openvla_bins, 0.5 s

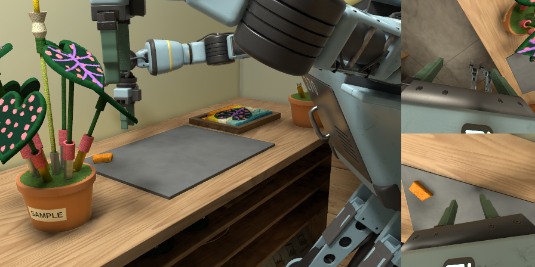R -239 -33 1440, 0 98 22, 18 -22 96, 52. L -124 -99 664, 2 96 30, -4 -29 95, 110. Base. Camera 470, -2 -96 -29

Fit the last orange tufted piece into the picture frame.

93 166 45 138 70 111 121 128 128 128 128 128 128 255 128 128 128
